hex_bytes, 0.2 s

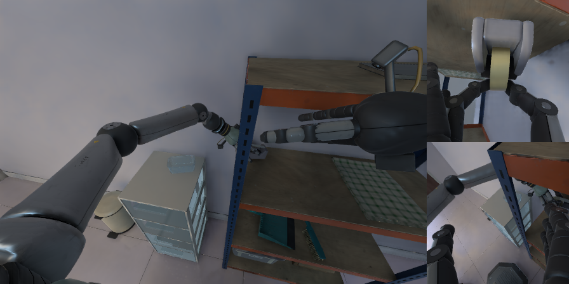R 145 152 225, -63 50 59, 76 27 59, 126, tips 0 -75 145, 23 74 147, 0 74 147, -23 74 147. L 173 460 566, 79 61 7, -8 0 100, 12, tips 0 16 144, 23 -89 140, 0 -14 146, -23 -80 145. Camera 719, 0 61 79, 100 0 0

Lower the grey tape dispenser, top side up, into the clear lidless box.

800800800800800800000800800800800800800800800800800800800800800800800800800FFF800800800800800800800800800800800800
